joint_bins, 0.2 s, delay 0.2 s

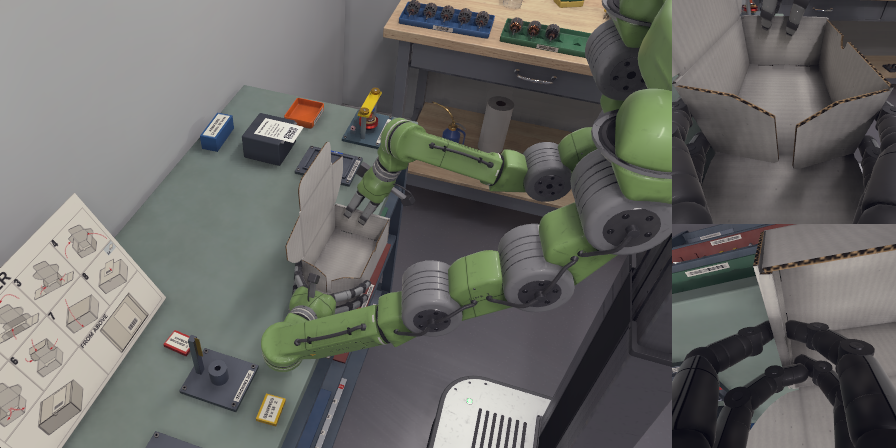R joints -14 -22 59 70 29 -107 -33, 520 -112 925, 34 -1 -94, 17 98 5, 3, tips 18 -12 145, 18 7 145, -18 17 148, -18 13 133. L joints 14 27 17 16 107 -119 8, 524 73 883, -5 -96 -29, -100 5 0, 126, tips 19 78 144, 18 -78 144, -18 -75 145, -18 78 144. Torso joints 789. Base. Camera 252 901 1921, 22 -68 -70, -95 -33 2

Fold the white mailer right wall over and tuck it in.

123 139 127 115 126 116 135 0 128 128 128 128 128 128 128 128 128 128 128 128 128 128 128 128 128 128 128 255 128 128 128 128 128 128 128 127 127 128 128 128 128 128 128 128
